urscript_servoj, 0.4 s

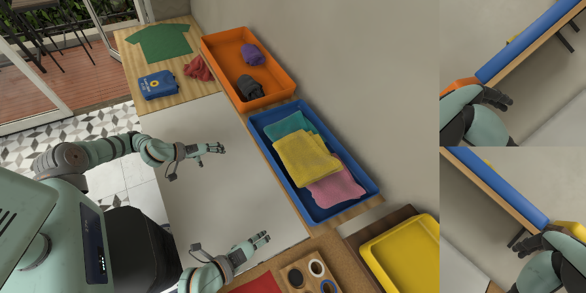R joints 30 21 -13 139 38 -108 68, 483 -152 1034, 50 14 -85, 86 1 51, 81, tips 12 -11 103, 18 88 105, 3 89 105. L joints 34 37 -22 139 42 -107 85, 482 151 1034, 50 -14 -85, -86 -1 -51, 81, tips 13 11 103, 18 -88 104, 3 -90 105. Torso joints 245. Base. Camera 368 -171 1696, 21 46 -86, 92 -39 1
servoj([0.5149, 0.3732, -0.2287, 2.4281, 0.6684, -1.8907, 1.1855]) # right
rq_move(0) # right
set_thumb([0.012, -0.011, 0.103]) # right
set_index([0.018, 0.088, 0.105]) # right
set_middle([0.003, 0.089, 0.105]) # right
servoj([0.6014, 0.6380, -0.3814, 2.4338, 0.7259, -1.8697, 1.4808]) # left
rq_move(0) # left
set_thumb([0.013, 0.011, 0.103]) # left
set_index([0.018, -0.088, 0.104]) # left
set_middle([0.003, -0.090, 0.105]) # left
set_torso([0.245])
set_base([0.000, 0.000, 0.0000])

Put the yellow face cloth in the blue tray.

servoj([0.5160, 0.3686, -0.2281, 2.4271, 0.6736, -1.9010, 1.1890]) # right
rq_move(1) # right
set_thumb([0.013, -0.011, 0.104]) # right
set_index([0.018, 0.089, 0.104]) # right
servoj([0.6003, 0.6377, -0.3806, 2.4334, 0.7305, -1.8728, 1.4811]) # left
set_index([0.018, -0.089, 0.104]) # left
set_base([0.000, 0.000, -0.0002])
